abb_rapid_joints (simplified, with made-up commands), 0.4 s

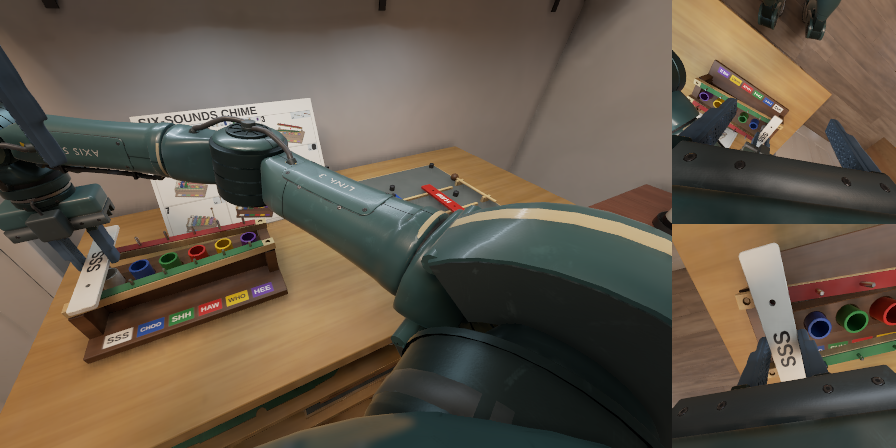R joints 94 1 -85 44 -91 97 67, 591 -29 121, 0 -1 -100, -40 -92 1, 34. L joints 144 11 -102 82 -38 98 -111, 353 -2 369, 0 0 -100, 0 100 0, 110. Torso joints 340. Base. Head -48 38. Camera 87 -64 440, 52 -59 -62, -75 -67 0
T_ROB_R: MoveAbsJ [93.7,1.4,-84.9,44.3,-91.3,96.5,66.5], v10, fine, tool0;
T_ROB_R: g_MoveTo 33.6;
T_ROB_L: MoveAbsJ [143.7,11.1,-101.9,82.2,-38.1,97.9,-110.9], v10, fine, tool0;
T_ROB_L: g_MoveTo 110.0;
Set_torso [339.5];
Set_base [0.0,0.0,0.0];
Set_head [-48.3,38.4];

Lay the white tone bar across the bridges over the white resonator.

T_ROB_R: MoveAbsJ [92.8,1.6,-85.2,44.7,-91.6,95.6,66.7], v30, fine, tool0;
T_ROB_R: g_MoveTo 25.3;
Set_base [-0.1,-0.1,0.0];
Set_head [-48.2,38.3];
